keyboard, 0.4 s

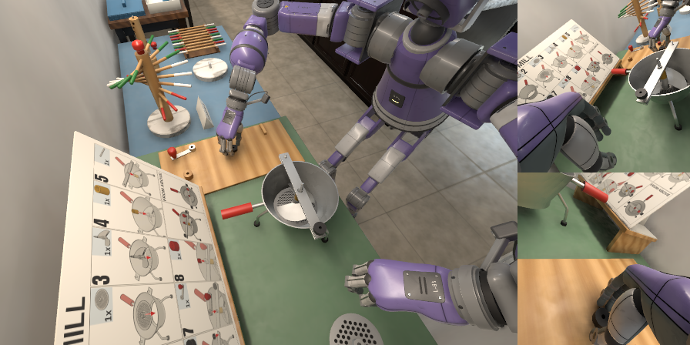R -84 621 527, 0 100 0, -48 0 -88, 34, tips 15 22 125, 24 70 126, 6 71 125, -10 41 66. L 195 440 64, 0 100 0, 97 0 -24, 26, tips 15 -27 125, 23 -67 126, 6 -67 125, -10 -40 66. Base. Camera 1448, 0 83 56, 100 0 0

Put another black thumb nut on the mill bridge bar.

R> x27 thumb 0 6 0 index 0 -7 0 middle 0 -6 0
